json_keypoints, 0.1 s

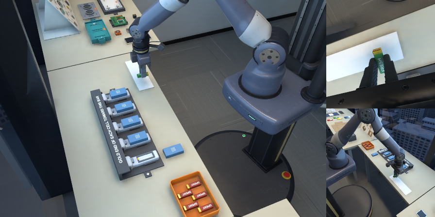R 358 -386 57, 0 0 -100, 25 97 0, 15. Base. Camera 863 532 933, -38 -57 -73, -83 55 0
{"arm": {"points": [358.2, -386.3, 176.5, 353.5, -402.9, 56.5, 362.4, -369.0, 56.6]}, "base": [0.0, 0.0, 0.000]}

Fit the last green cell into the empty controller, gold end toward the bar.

{"arm": {"points": [378.7, -352.2, 190.2, 376.1, -366.4, 70.1, 379.7, -336.6, 70.3]}, "base": [0.1, 0.1, 0.000]}
